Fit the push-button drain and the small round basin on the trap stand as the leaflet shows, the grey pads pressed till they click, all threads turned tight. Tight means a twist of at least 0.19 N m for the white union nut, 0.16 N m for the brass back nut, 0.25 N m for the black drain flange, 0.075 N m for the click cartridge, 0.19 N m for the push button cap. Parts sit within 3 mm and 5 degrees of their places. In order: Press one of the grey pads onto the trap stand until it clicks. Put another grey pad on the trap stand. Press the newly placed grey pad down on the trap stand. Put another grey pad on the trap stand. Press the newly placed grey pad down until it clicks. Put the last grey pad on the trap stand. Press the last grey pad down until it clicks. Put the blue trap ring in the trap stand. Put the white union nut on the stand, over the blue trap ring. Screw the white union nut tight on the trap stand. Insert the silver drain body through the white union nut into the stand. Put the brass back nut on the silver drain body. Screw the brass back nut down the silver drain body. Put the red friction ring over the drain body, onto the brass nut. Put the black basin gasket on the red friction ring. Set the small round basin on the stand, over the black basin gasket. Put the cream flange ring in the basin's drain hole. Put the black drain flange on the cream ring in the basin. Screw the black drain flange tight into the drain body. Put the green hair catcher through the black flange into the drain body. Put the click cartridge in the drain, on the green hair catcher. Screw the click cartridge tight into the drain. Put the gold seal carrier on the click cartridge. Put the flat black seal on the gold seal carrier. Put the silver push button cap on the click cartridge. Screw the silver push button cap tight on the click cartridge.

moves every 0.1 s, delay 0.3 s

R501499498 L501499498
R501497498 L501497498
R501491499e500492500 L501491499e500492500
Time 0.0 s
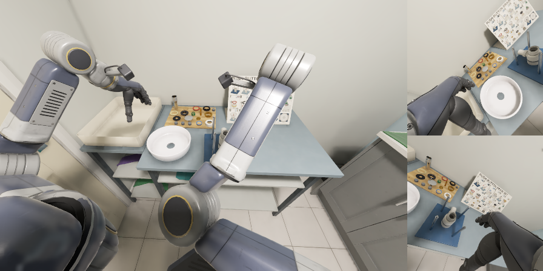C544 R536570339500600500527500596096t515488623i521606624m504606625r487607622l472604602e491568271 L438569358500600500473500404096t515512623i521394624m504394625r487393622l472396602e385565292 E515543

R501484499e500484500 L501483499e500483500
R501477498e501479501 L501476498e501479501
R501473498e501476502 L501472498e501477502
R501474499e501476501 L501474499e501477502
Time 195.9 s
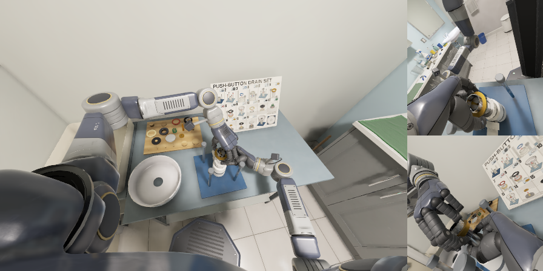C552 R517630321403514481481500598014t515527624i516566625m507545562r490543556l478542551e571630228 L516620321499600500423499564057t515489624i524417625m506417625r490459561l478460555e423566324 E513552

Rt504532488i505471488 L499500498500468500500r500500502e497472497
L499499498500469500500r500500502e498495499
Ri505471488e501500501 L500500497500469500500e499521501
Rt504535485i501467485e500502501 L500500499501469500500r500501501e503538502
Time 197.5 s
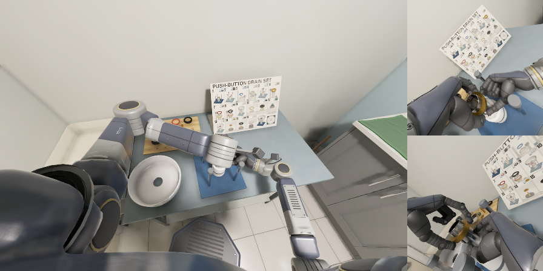C552 R517630321403514481480500598014t515527624i516566625m507545562r490543556l478542551e570630228 L516619321501600501486501401050t515485625i524421626m507420626r490460566l479461559e441574327 E513552

L499500499500542500500t502469491i498518496m500519495r500500497l501499498e449488493
L497499499500552500500t501473493i498516497m500517496l501499498
Rt504536485i502466484 L497499499500551500500t500476494i498514498m500514497r500500497l500500498e446486484
Rt504539483i501464482 L499500499500546499500t499481496i499511499m500511498l500500498e460479486
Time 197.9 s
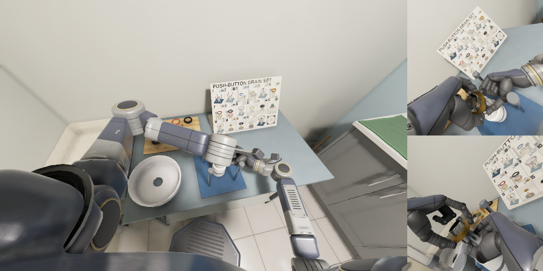C552 R517630321403514481480500598014t516527624i516566625m507545562r490543556l478542551e570630228 L516620320500600500474499403045t516481624i524422625m506420625r490460563l479461556e437574327 E513552

Rt505540482 L500500499500539499500t499485497i499509499m501509498r500499497l500500498e475463492
Rt506539483i505465484e503500502 L499500499499533499500t498487498i499508499m501508499l500499498e489452497
Rt506537484i505467485 L499500500499531500500t499489498i499507499m501507499r500499498e497460498
Rt506536485 L500499501500531500500t499488498m500508499r500499498l500499499
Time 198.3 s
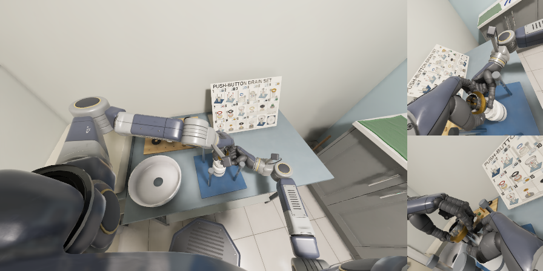C552 R517630321403514481481500598014t515526624i516566625m507545562r490543556l478542551e570630228 L516620320499600500416499446046t516482624i524422625m506421625r490460560l479460554e417566322 E513552

Rt506535486i505468486 L500499501500531499500t500484497i499508499m500510498l500499499
L500499500499532499500t500481497i499510499m500511498r500499499
Rt505534486i505469487 L500499500500534500500r500498499e509525505
L500499499500542500500i499509499
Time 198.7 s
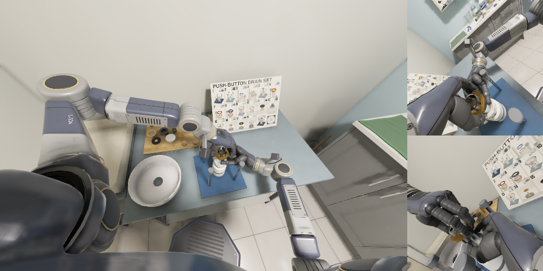C552 R517630321403514481481500598014t516527624i516566625m507545562r490543556l478542551e571630228 L515619321499600501400499492046t515483624i524423625m506421625r490459557l478459552e414552321 E513552

Rt504533487i505470488 L501500499500549500500t500482497i499508499m500510498e535520513
Ri504470487 L501500499500554500500t500484497m500509498e545510515
Rt504534487i504469487 L501499499501557500500i499507499
Rt504535486i503468486 L501499499501558500500t500485497m500508498e559498512
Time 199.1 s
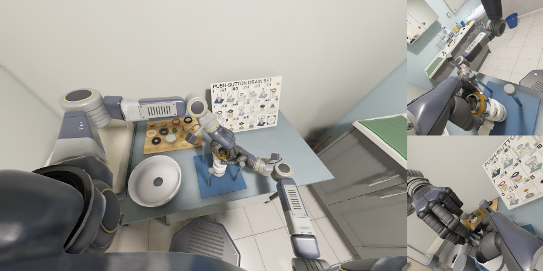C552 R517630321403514481481500598014t516526624i516566625m507545562r490543556l478542551e571630228 L515620321500600500411500545046t515483624i524423625m506421625r490457556l478458551e418563323 E513552

L501499498500555501500t499488498i499505499m500506498e555491507
L501499498500536501500t500495500i500502500m500502500
Lt499500500i500499500m500499500
Lt499501500i500497500m500497500
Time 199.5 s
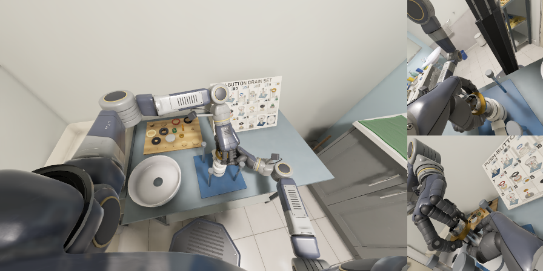C552 R517630321403514481481500598014t516526624i516566625m507545562r490543556l478542551e570630227 L515620321501600500475500597046t515484624i524423625m506422625r490457556l478458551e439566328 E513552

L499499500501500500500t499501500i500497500m500496500
hold
L500500499i500499500m500500501
Lm500501500
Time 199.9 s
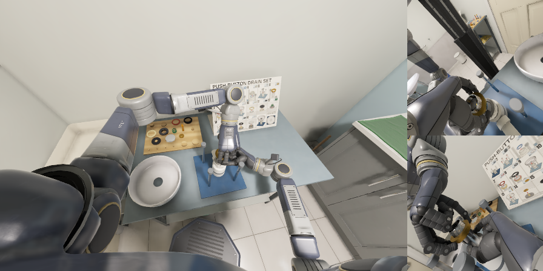C552 R517631321403514481481500598014t515526624i517566625m507545562r490543556l478542551e570630228 L516620320500600499506501600050t516486625i524422625m506421625r490457556l478458551e448565329 E513552

hold
hold
hold
Rt506534486i504469486
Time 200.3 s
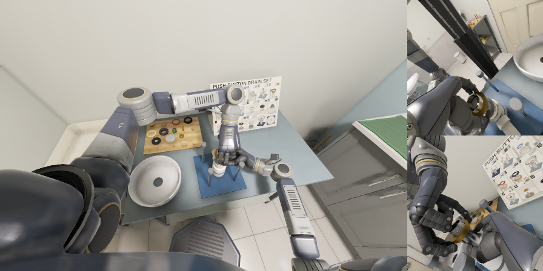C552 R517631321403514481481500598014t515526624i517566625m507545562r490543556l478542551e570630228 L516620321500600500506500600053t515487625i524420625m506419626r490457556l478458551e448565329 E513552

L499500499500489500500t499503499i500497500m500498500r500501502l500501501
L499500499501466500500r500502506l501502505e468504498
Ri506470488 L498500500501449500500r500501505l500501503e449503494
L497499500500443500500r500501503l501502506
Rt505533487 L498499499500443499500t500499501r500502504e447498486
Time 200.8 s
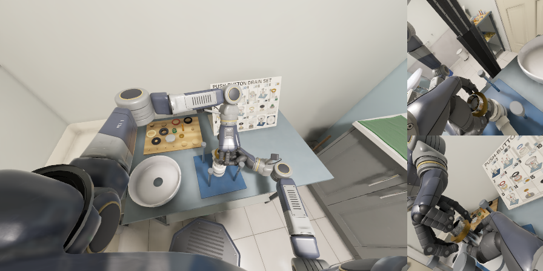C552 R517630321403514481481500598014t516526624i515566625m507545562r490543556l478542551e570630228 L516620320500600500492500600055t515489624i524418625m506418625r490458557l478459552e446565329 E513552

L500499499500446499500
Rt504532488i506471488 L500499499500450499500l500500502e464479487
L500499498500459499500r500500502e477468491
Rt503531489i505472489 L500499498500466499500
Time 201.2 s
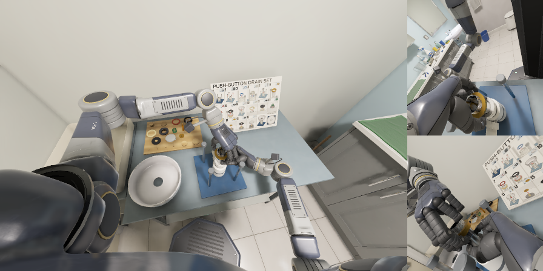C552 R517630321403514481481500598014t516526624i515566625m507545562r490543556l478542551e571630228 L516620321499600501420499560058t515490624i524417625m506417625r490460563l479461558e425565325 E513552

L500500499501469500500e500463497
L499500498500470500500r500499501e503470498
Rt504533487i502469487 L500499497500471499500e501496500
Rt505537484i501466483 L500500498500471500500e499525503
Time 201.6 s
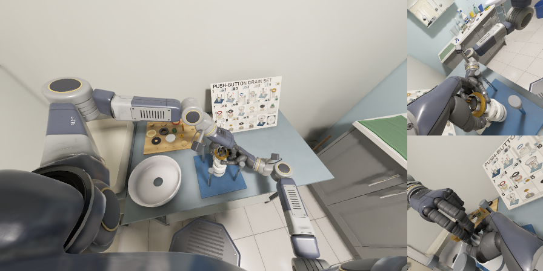C552 R517630321403514481481500598014t516526625i517566626m507545562r490543556l478542551e571630228 L516620321499600500400499504057t515489625i524417625m506417625r491461565l479461559e414553321 E513552

Rt505538483i503464482 L500499500500470500500e501541505
Rt506537484i507466484e500500501 L500499500500466500500e511539506
Rt505535485i506468485 L500499500501460500500
Rt504534486i506469486 L501500499501454500500t500498500i499503500m500502500
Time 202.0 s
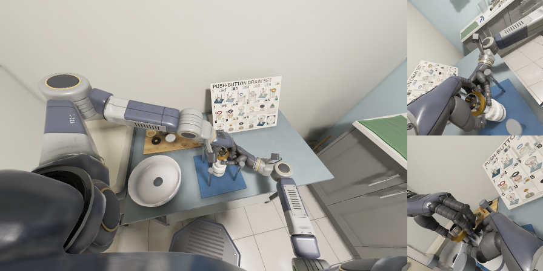C552 R517630321403514481481500598014t516526624i515566625m507545562r490543556l478542551e571629228 L515620320499600500408499461057t515489625i524417625m506417625r491460566l479461559e415550321 E513552

Ri506469487 L501500499500449500500t501494499i499504500m500504499r499500499e557514515
Rt503533487 L501500499500448501500t501484498i499508499m500508498r500500497l500500498
L500499499501467501500t502474495i499513498m500513497r500500497l501500497
L499500498501488501500t503464490i499518497m499518495r500500497
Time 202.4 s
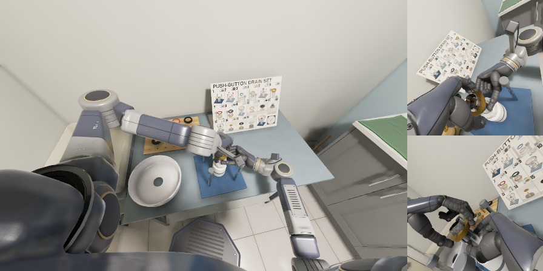C552 R517630321403514481481500598014t517527624i515566625m507545562r490543556l478542551e571630228 L516620320501600499449500414055t515488625i524418625m506418625r491460566l479461559e425564325 E513552

Lt503467490r500500497l501499497
L498500499500504501500t503466490i498519497m499521495r500500497
Rt503531488i506470488 L499500500500525501500t502470491i498517497m500520495r500500497l500500498e472490497
L499500500500545501500t501474494i498515498m500516497r500500497l500500498
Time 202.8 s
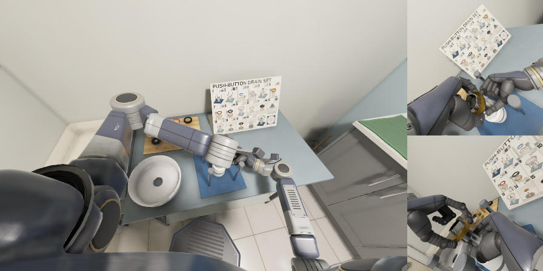C552 R517630321403514481480500598014t516527624i515566625m507545562r490543556l478542551e570630228 L516620320501600500487501401045t515481624i524423625m506420625r490460563l479461556e441568328 E513552

L497500499500551501500t500479495i499511498m500513497l500500498e443485486
L497500499500549500500t499484497i499508499m500510498r500499497l500499498
L498501499499544500500t498489498i499506499m500508498l500499498e463476487
L499501499499538500500t498491499i499505500m500507499
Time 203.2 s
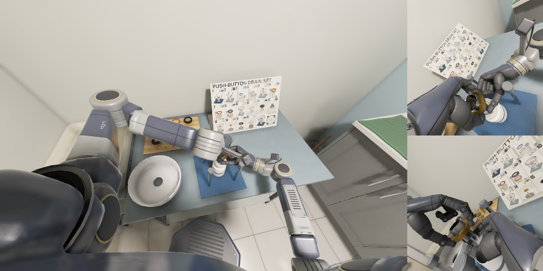C552 R517630321403514481481500598014t516527624i515566625m507545562r490543556l478542551e570630228 L516620321499600500445500417045t516482624i524423625m506421625r490460559l479460554e430565327 E513552

L499500499500534500500t498492499i500504500m500506499r499499499l500499499
L499500500500533499500t499488498i500506499m500508499
L499500501499533499500t499485497i500507499m500509498r499498499
Rt502531489 L499500500499533500500t500484497i499508499m500510498e503511502
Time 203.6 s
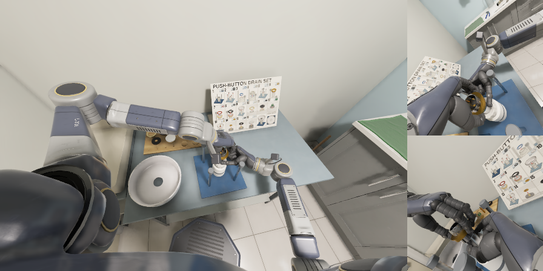C552 R517630321403514481481500598014t516527624i515566625m507545562r490543556l478542551e570630228 L516620321499600500406499465046t516483624i523423625m506421625r491459557l478459551e415556322 E513552

L500500499500534500500t500483497
L500500500500538500500e516521507
L500500500500545500500
L500500500500551500500e539515514
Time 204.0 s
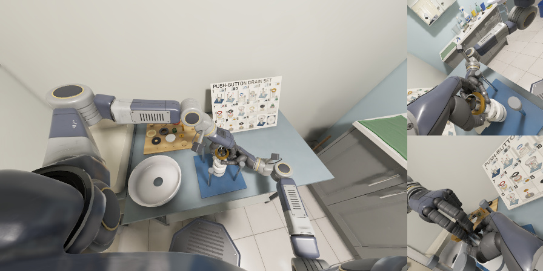C552 R517630321403514481481500598014t516527625i515566625m507545562r490543556l478542551e570630228 L516620321500600500401500514046t516483624i524423625m506421625r490457556l478458551e413557321 E513552

Rt502530488i506471488 L500500500500555501500
L501500499500557501500e555499514
L501500499500558501500
Rt503534487i506470487 L501499499500549501500t499490498i499504499m500506499e552492506
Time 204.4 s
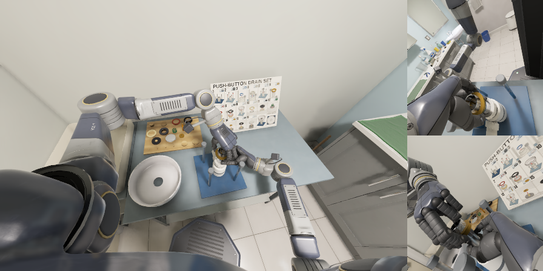C552 R518630321403514481481500598014t515526625i515566625m507545562r490543556l478542551e570630228 L515620321500600500434500575046t516483624i524423625m506421625r490457556l478458551e424566325 E513552

Rt503536485i506468486 L501499499500526501500t500498500i500501500m500501500
Rt504537485 L500499499501508500500t500501500i500499500m500499500
Lt500502500i500497500m500497500
Ri505468485 Lt499501500
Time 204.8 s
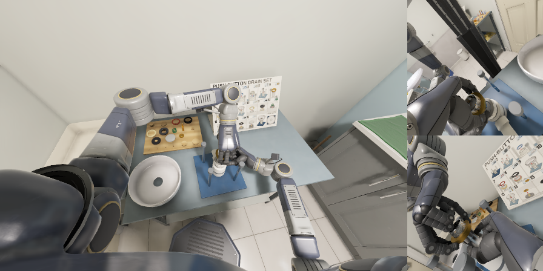C552 R517630321403514481481500598014t514525624i515565625m507545562r490543556l478542551e570630228 L515620321500600499503501600046t516484624i524423625m506422625r490457556l478458551e446565329 E513552

Lm500498500
L500500499500491501500t499503500i500497500m500497500
L500500499500469501500m500499500
L499500499500450500500e451506494
